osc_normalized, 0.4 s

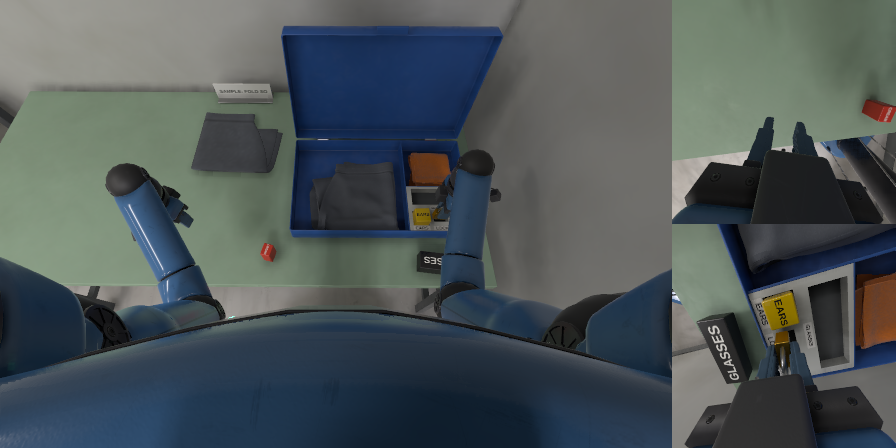R 488 -315 119, -1 0 -100, 100 -8 -1, 19. L 441 423 161, 9 0 -100, -35 -94 -3, 30. Base. Head 0 66. Camera 90 0 912, 41 0 -91, 0 -100 0

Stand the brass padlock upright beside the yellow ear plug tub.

[0.036, -0.092, -0.155, 0.003, -0.008, 0.101, 0.99, 0.000, 0.000, 0.000, 0.000, 0.000, 0.000, 0.37, 0.000, 0.000, 0.000, 0.000, 0.000]
